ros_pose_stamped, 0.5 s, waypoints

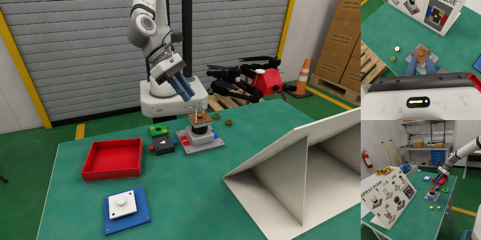R 511 36 158, 39 52 -76, 81 -59 1, 22. Camera 1066 -76 445, -82 13 -55, 17 99 -3
pose: {position: {x: 0.5110, y: 0.0359, z: 0.1582}, orientation: {x: -0.837, y: -0.425, z: -0.311, w: 0.152}}
gripper: {position: 0.0223}

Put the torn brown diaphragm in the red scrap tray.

pose: {position: {x: 0.5349, y: 0.0669, z: 0.1057}, orientation: {x: -0.834, y: -0.429, z: -0.310, w: 0.154}}
